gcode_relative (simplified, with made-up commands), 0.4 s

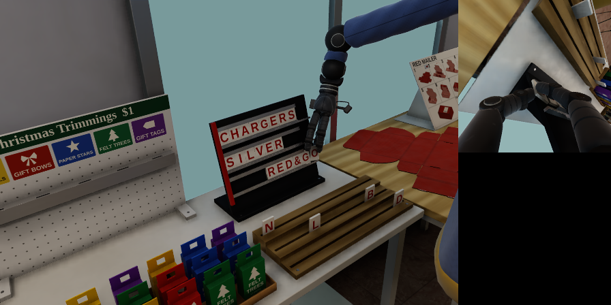R 724 -429 95, -8 47 -88, -40 79 46, 23, tips 0 -9 174, 15 11 175, -15 62 178. Camera 78 490 627, 69 -58 -43, -67 -74 -9

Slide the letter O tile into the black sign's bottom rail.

G91 G1 X0.0 Y0.0 Z0.0 A0.0 B0.0 C0.0 S34.0
M100 (thumb) 0.0 -5.4 3.6
M100 (index) 0.0 5.8 2.7
